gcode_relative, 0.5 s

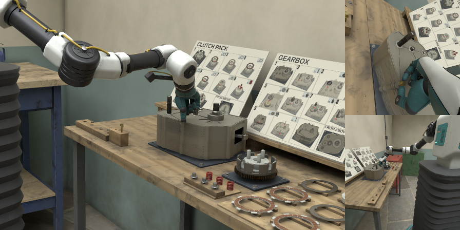R 449 -545 117, 6 -10 -99, 83 55 -1, 6, tips 17 32 106, 18 62 108, 6 43 74, -10 40 66, -22 39 59. Base. Camera -894 -1510 534, 78 59 -23, 61 -79 3

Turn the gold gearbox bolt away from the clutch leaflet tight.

G91 G1 X3.1 Y1.6 Z0.6 A-1.6 B-1.5 C22.7 S5.5
